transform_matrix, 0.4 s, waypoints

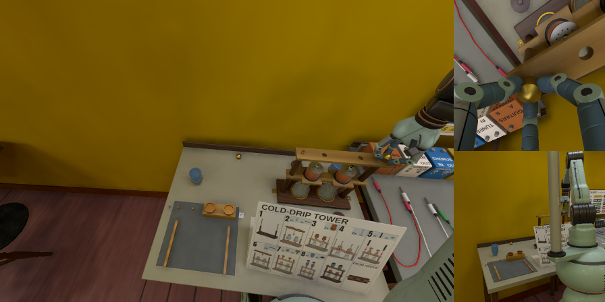R 441 -245 1047, 0 0 -100, 89 45 0, 18, tips 0 -17 146, 15 9 145, -14 10 146. Base. Head 6 52. Camera 48 218 1516, 61 6 -79, 10 -99 0
matrix: -0.452 0.892 0.004 0.441 0.892 0.452 -0.004 -0.245 -0.005 0.002 -1.000 1.047; gripper: 0.018; thumb: 0.000 -0.017 0.146; index: 0.015 0.009 0.145; middle: -0.014 0.010 0.146
base: 0.000 0.000 0.000
head: 0.104 0.908

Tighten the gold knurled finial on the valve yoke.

matrix: 0.405 0.914 0.003 0.441 0.914 -0.405 0.000 -0.245 0.001 0.003 -1.000 1.048; gripper: 0.024; thumb: 0.000 0.013 0.126; index: -0.019 -0.012 0.115; middle: 0.020 -0.013 0.115
